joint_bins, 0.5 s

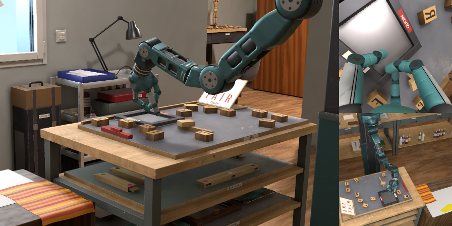R joints -8 39 74 -13 -79 152, 635 -17 935, -1 -49 -87, -91 -37 21, 36, tips 0 -28 152, -12 -7 132, -32 19 152. Torso joints 691. Base. Camera -729 1382 1347, 66 -72 -22, -73 -68 3

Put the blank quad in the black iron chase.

127 131 163 128 91 120 62 128 128 128 128 128 128 128 128 128 128 128 128 128
